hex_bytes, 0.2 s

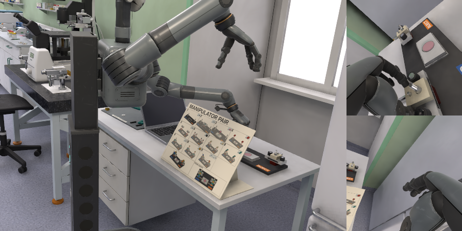R 221 184 1139, 0 100 0, 99 0 15, 96, tips 17 -13 122, 29 106 123, 6 107 125, -18 107 121. L 398 648 1722, 8 100 5, -76 3 65, 19, tips 16 -23 123, 26 -72 125, 6 -45 63, -14 -43 56. Base. Camera 715, 2 31 95, 100 -7 0

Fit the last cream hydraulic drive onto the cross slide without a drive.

800800800800800800000800800800800800800800800800800800800800800800800800800C128088368018097C78028008008007FF80380F800800800
